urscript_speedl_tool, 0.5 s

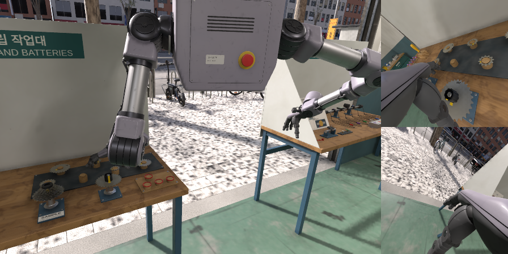R 553 419 1165, 0 100 0, -12 0 99, 96, tips 15 -12 123, 26 105 124, 5 106 125, -16 106 122, -40 102 103. L -349 534 934, 1 100 -4, 98 -2 -19, 96, tips 15 37 107, 29 -130 106, 5 -131 107, -19 -131 104, -44 -123 85. Base. Camera 666, 1 33 94, 100 -3 0

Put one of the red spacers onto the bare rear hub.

speedl(in_tool([0.000, 0.000, 0.000, 0.00, 0.00, 0.00]), a=5) # right
rq_move(0) # right
set_thumb([0.000, 0.000, 0.000]) # right
set_index([0.000, 0.000, 0.000]) # right
set_middle([0.000, 0.000, 0.000]) # right
set_ring([0.000, 0.000, 0.000]) # right
set_little([0.000, 0.000, 0.000]) # right
speedl(in_tool([-0.001, 0.000, -0.003, 0.00, 0.00, 0.00]), a=5) # left
rq_move(0) # left
set_thumb([0.000, -0.024, 0.019]) # left
set_index([-0.003, 0.025, 0.025]) # left
set_middle([0.000, 0.022, 0.019]) # left
set_ring([0.008, 0.081, 0.012]) # left
set_little([0.010, 0.044, 0.030]) # left
set_base([0.000, 0.000, 0.000])
